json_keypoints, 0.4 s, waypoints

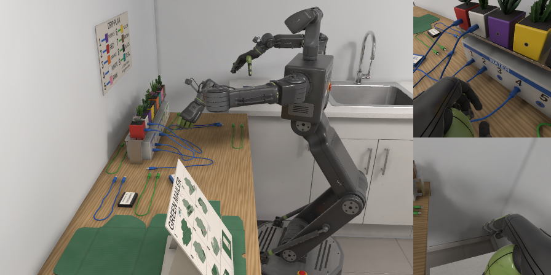R 430 -299 198, 11 41 -90, 96 -27 0, 96, tips 15 -12 123, 21 106 124, 4 106 125, -13 107 122, -28 104 102. L 526 253 69, 43 -12 -89, -11 -99 8, 9, tips 18 -30 106, 18 -64 108, 6 -43 74, -10 -40 66, -21 -39 59. Base. Camera -237 1729 764, 36 -84 -41, -92 -39 -1
{"right": {"points": [415.9, -348.5, 306.5, 373.7, -283.6, 198.0, 485.4, -314.8, 197.8], "thumb": [14.9, -12.1, 123.0], "index": [21.1, 105.7, 124.2], "middle": [4.0, 106.3, 125.3], "ring": [-12.5, 106.7, 121.6], "little": [-28.1, 104.4, 102.2]}, "left": {"points": [474.1, 267.6, 176.3, 524.6, 238.4, 70.4, 527.7, 267.3, 67.9], "thumb": [17.6, -29.6, 106.1], "index": [17.5, -64.4, 108.1], "middle": [5.8, -43.2, 74.1], "ring": [-9.7, -40.4, 65.9], "little": [-21.5, -39.2, 59.2]}, "base": [0.0, 0.0, 0.000]}

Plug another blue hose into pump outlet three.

{"right": {"points": [416.5, -348.4, 307.0, 374.3, -284.4, 198.0, 486.2, -315.1, 198.3], "thumb": [14.9, -12.0, 123.1], "index": [21.1, 105.6, 124.2]}, "left": {"points": [439.4, 250.2, 197.4, 476.8, 211.0, 89.3, 491.5, 236.9, 89.1], "thumb": [17.6, -29.5, 106.1], "index": [17.3, -65.0, 108.3], "middle": [5.7, -43.3, 74.2], "ring": [-9.7, -40.4, 66.1], "little": [-21.0, -39.5, 58.4]}, "base": [0.0, -0.1, 0.000]}
